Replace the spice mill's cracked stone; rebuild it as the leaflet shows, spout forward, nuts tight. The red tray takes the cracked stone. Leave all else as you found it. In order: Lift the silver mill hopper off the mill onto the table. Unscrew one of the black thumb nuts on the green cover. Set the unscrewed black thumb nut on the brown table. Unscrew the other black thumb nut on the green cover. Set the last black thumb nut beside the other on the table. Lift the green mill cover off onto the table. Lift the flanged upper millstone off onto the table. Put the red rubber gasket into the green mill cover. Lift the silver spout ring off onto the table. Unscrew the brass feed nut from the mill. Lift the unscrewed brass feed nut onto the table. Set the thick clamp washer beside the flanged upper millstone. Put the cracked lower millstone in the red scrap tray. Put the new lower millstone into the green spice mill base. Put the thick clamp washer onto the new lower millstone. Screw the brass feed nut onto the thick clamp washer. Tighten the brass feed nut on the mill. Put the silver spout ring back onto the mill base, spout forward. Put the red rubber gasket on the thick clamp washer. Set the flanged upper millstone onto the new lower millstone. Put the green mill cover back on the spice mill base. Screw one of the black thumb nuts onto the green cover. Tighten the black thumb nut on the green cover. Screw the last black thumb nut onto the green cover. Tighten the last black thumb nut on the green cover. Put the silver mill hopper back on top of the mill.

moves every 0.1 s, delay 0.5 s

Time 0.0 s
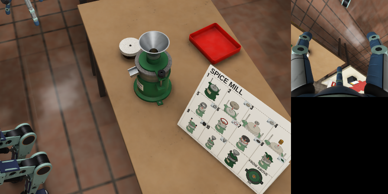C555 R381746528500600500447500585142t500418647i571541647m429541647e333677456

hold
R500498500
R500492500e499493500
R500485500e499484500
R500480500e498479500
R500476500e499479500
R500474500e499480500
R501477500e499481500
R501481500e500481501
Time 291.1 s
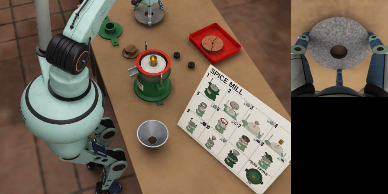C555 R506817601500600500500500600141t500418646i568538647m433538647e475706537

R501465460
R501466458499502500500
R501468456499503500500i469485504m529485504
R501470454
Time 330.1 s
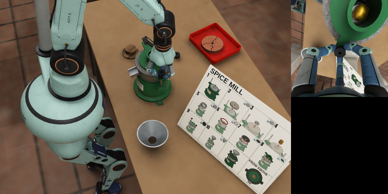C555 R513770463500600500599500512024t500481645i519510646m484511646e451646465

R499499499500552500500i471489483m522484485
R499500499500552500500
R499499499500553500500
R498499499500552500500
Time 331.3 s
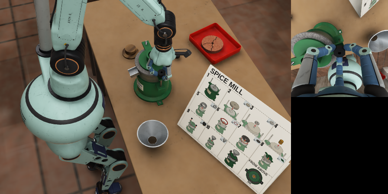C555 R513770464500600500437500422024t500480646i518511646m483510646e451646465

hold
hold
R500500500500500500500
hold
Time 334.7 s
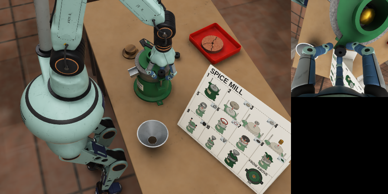C555 R513770463500600500589500546038t500473646i524514647m477513646e451646465

R500500500500449500500
R500500501500448500500
R500500501500448499500
R500500500500447499500
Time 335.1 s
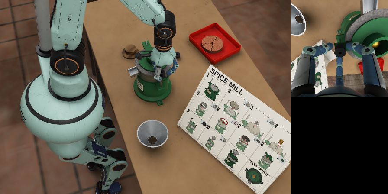C555 R513770463500600500529500596038t500473646i524514647m477513646e451646465

R499500500500447500500
R499500500500451500500
R500500501500470500500
R500500500500490500500
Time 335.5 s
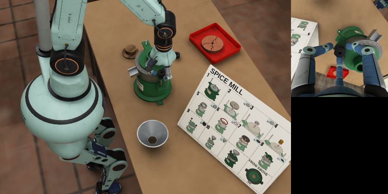C555 R513770463500600500452500588038t500473646i524514647m477513646e451646465

hold
hold
R500500500500501500500t500505500i496497500m504498500
R500500500500502500500t500509500
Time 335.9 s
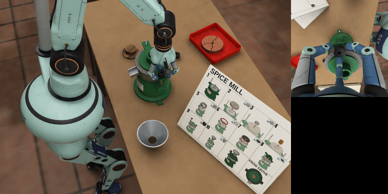C555 R513770464500600501404500529038t500473646i524514647m477513646e451646465

R500500500500502500500t500504501i496497500m504498500
R500500500500502500500t500504500i495497500m504498500
R500500500500502500500t500499500m504498500
R500500500500505500500t500505498i494497497m505497498
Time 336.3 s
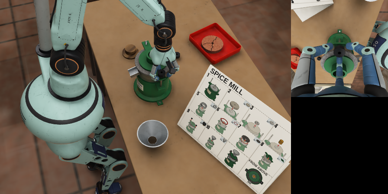C555 R513770464500600501402500520038t500473646i524514647m477513646e451646465

R500500500500521500500t500513494i484491491m515491492
R501500500500538500500t500521490i476487485m523486485
R501500500500547500500t500521489i474486484m524485484
R500499499500551500500
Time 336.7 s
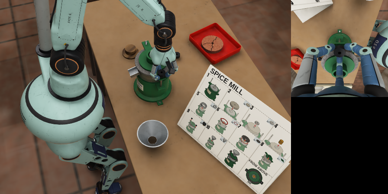C555 R513770464500600501403500523029t500478647i520511647m480512647e451646465

R500499499500552500500i474486484
R500499499500552500500
R500499499500552500500t500519490
R500499499500552500500
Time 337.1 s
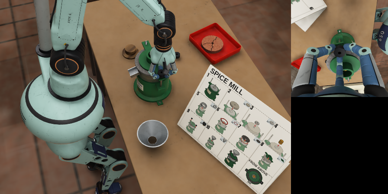C555 R513770464500600501414500552025t500480646i518510646m482511646e451646465

R500499499500552500500
R500499499500552500500
R500499499501552500500
R500499499501552500500
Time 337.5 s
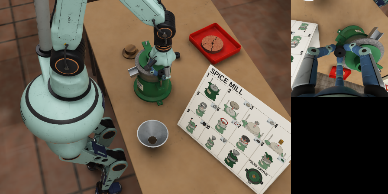C555 R513770463500600500476500597024t500481646i518510646m482511646e451646465

R500499499500553500500
R500499499500553500500
R500499499500551500500
R499499499500551500500
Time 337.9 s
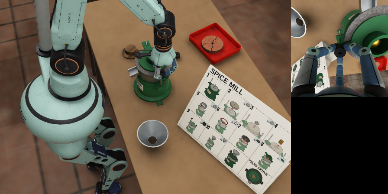C555 R513770463500600500552500585024t500481646i518510646m483511646e451646465

R499499499500552500500
R499499499500553500500
R499499499500553500500i474486483m522484485
R499499499500552500500
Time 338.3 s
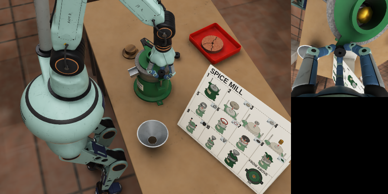C555 R513770463500600500598500522024t500481646i518510646m483511646e451646465

R499499500500553501500
R499499500500552501500
R499499500500552500500
R499499500500551500500
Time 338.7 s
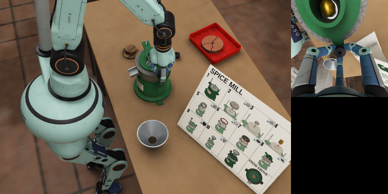C555 R513770463500600500585500447024t500481646i519510646m483511645e451646465

R499499500500552500500
R500499500500553500500i473487483
R500499500500552500500
R500499500500553501500
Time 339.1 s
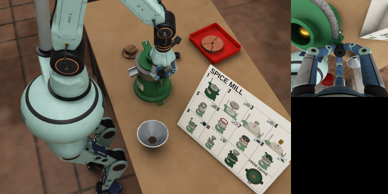C555 R513770464499600500520500402024t500480646i519509646m483510645e451646465

R500499500500552501500
R500499500500549500500
R500499500500530500500
R500499500500510500500
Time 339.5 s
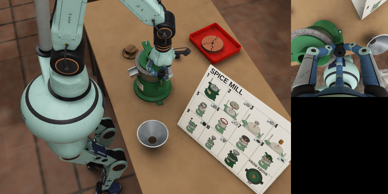C555 R513770464500600500445500416024t500480646i518509646m483510645e451646465

hold
hold
hold
hold
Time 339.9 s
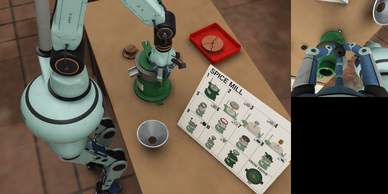C555 R513770464500600501402500479024t500480646i518510646m483510646e452646465

R499498500
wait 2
Rt500510496i486493493m512493494
R500498500500499500500t500499500i499500500m501500500
R500498500500498500500t500498500i502501500m498501500
R500499500500495500500t500496500i503502500m497501500
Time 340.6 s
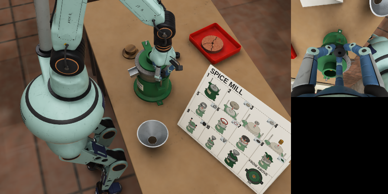C555 R513770464500600501401500488024t500480646i518510646m483509646e451646465

R499500500500479500500i503502499m497501499
R499500499500461500500
R499500499500452500500t500498500i502501500m498501500
R500500500500449500500t500498500i502501501m498502501
R500500500500448500500
R500500500500448500500t500499500i501501500
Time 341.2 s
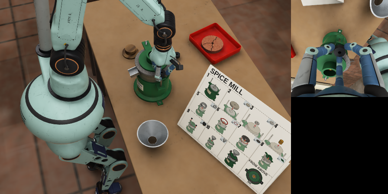C555 R513770464500600500401500484030t500477646i520511647m480511646e451646465

R499500499500448500500t500499500
R499500499500448500500
R500500499500448500500
R500500499500448500500
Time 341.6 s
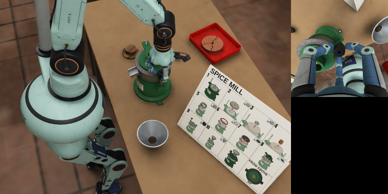C555 R513770464500600500433500426036t500474646i523512646m478512646e451646465

R501500500500449500500
R501500500500448500500
R500500499500448500500
R500500499500448500500
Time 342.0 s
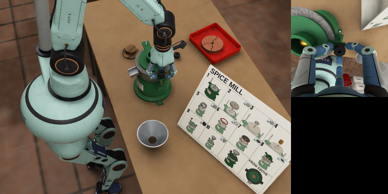C555 R513770463500600500506500400038t500473646i524513646m477513646e451646465

R501500500500448500500
R501500500500448500500
R501500500500449500500
R501500500500447500500
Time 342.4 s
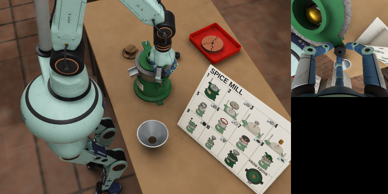C555 R513770463500600499576500435038t500473646i524513646m477513646e451646465

R501500500500448500500
R500500501500448500500
R500500501500448500500
R500500501500448500500
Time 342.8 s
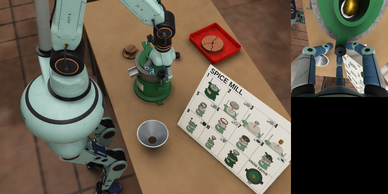C555 R513770463500600500600500508038t500473646i524513646m477513646e451646465

R500500500500447500500
R500500500500447500500
R500500501500449500500
R500500501500448499500
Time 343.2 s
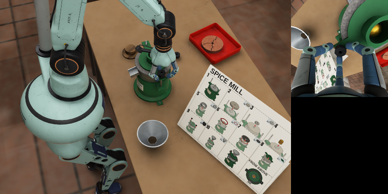C555 R513770463500600500564500577038t500473646i524513646m477513646e451646465

R500500501500447499500
R500500500500449500500
R500500500500449500500
R499500500500451500500
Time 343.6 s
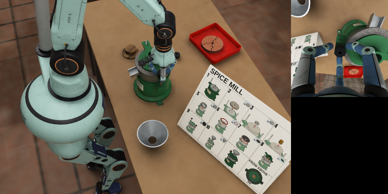C555 R513770463500600501490499599038t500473646i524513646m477513646e451646465

R499500500500470500500
hold
hold
R500500500500500499500
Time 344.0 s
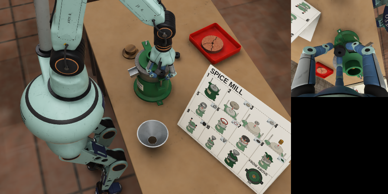C555 R513770464500600501422499563038t500473646i524513646m477513646e451646465

hold
R500500500500500500500
Rt500505500i496498500m504498500
R500500500500501500500t500509500
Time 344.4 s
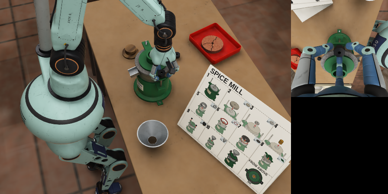C555 R513770464500600501402499521038t500473646i524513646m477513646e451646465

R500500500500502500500t500504500i496498500m504498500
Rt500502500i496498500m504497500
R500500500500502500500t500499500i496498500m504497500
R500500500500502500500t500501500i499500500m501499500
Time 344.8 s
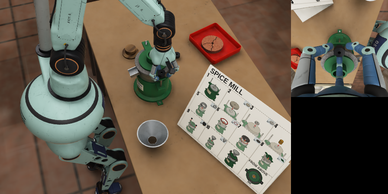C555 R513770464500600501402500521038t500473646i524513646m477513646e451646465

R500500500500505500500t500509496i490494495m510494495
R500500500500519500500t500517492i480489489m520489488
R500500500500535500500t500522489i474486484m526485483
R500500500500544500500
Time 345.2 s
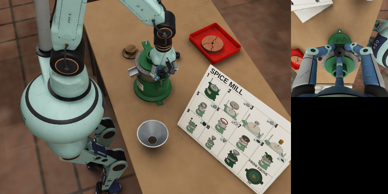C555 R513770464500600501403500523029t500478647i520511647m481511647e451646465

R501499500500548500500t500520490
R501499500500549501500t500519490
R501499500500549500500i474488484m524484483
R500499499500549500500
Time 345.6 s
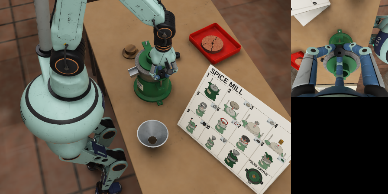C555 R513770464500600501407500536025t500479646i519509646m483511646e451646465

R500499499500549500500
R501499499500549500500
R501499499500550500500
R500499499500549500500i473489484m523483484
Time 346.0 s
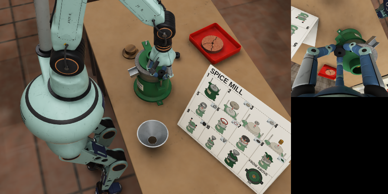C555 R513770463500600500452500588024t500481646i519509646m484511646e451646465

R500499499500545500500
R501499499500529500500
hold
hold
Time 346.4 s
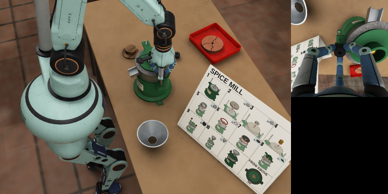C555 R513770463500600500524500597024t500481645i519509646m484511646e451646465

hold
R500500500500500500500
hold
hold
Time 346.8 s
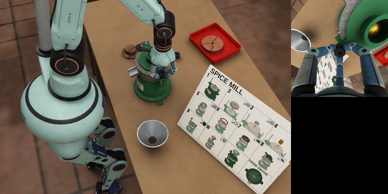C555 R513770463500600500576500565024t500481646i518509646m483511646e451646465

hold
R500500500
hold
hold
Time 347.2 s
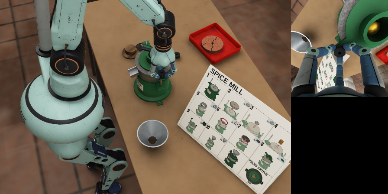C555 R513770463500600500577500564024t500481646i518510646m483511646e451646465

hold
Rt500513494i481492490m517487490
Rt500504499i494498498m505496498
Rt500499500i501501500m499501500
Rt500497500i503502500m498502500
Rt500495500i504503500m495503500
Rt500493500i505503500m494503500
Rt500495500m495502500
Ri502501500
Rm499500500
hold
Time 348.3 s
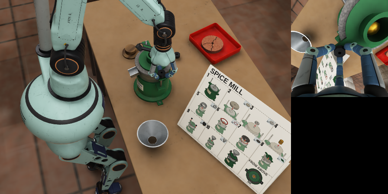C555 R513770463500600500577500564030t500478646i521511646m481512646e451646465

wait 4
R500501500
hold
hold
R500498500t500498500i502502500m498501500
R501490499t500497500
R501481498
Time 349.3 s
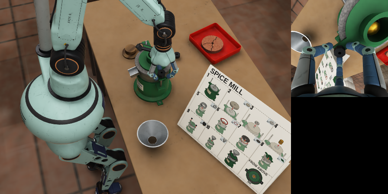C555 R513770464500600500577500564040t500472646i525514646m475514646e451646465

R501475500500499500500
R502475506500498500500
R507480521500494500500
R513486536500490500500
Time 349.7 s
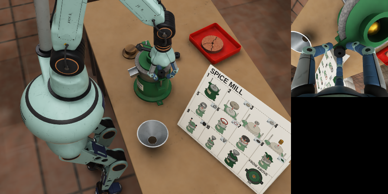C555 R513770464500600500577500564041t500472646i525514646m475515646e451646465

R516494546500487501500
R517501550501485500500
R518506551501485500500
R518511550501486500500
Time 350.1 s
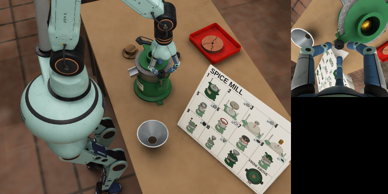C555 R514760464500600500576500565045t500469646i526515646m473515646e444645465

R517516550501486500500
R516520548501486500500
R516525545501486500500
R515530542501487499500
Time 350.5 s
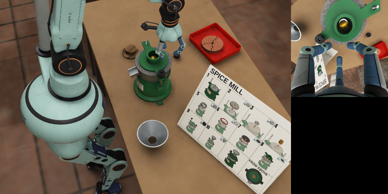C555 R520757483500600499563500578046t500469646i526515646m473515646e450646467

R513536539501489499500
R512541535501490500500
R510546529501492500500
R508549522501493499500
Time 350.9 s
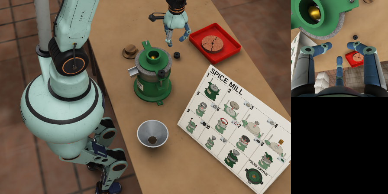C555 R528763504500600499545501589046t500469646i526515646m473515646e463651475

R505547514501495499500
R503544509
R502533505501499499500
R500520501
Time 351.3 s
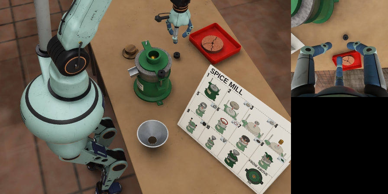C555 R534778521500600499529501596046t500469646i526515646m473515646e477660486

R499510499
R500503499500500500500
hold
hold
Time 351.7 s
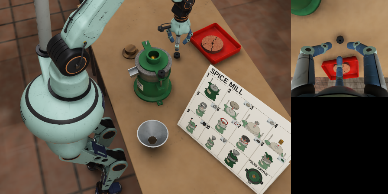C555 R537798528500600500522501598046t500469646i526515646m473515646e487672495

hold
R500508500
R500516500
R500521500
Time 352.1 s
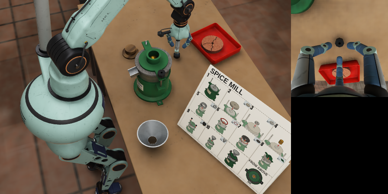C555 R537803529500600500521500598046t500469646i526515646m473515646e490675497

R500523500
R499520499
R500513500
R500506500
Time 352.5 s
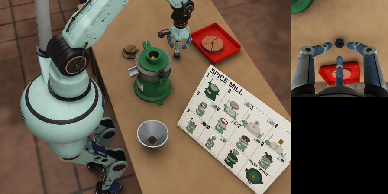C555 R537806529500600500521500598046t500469646i526515646m473515646e490676497

hold
hold
hold
Rt500511500i490494500m510494500
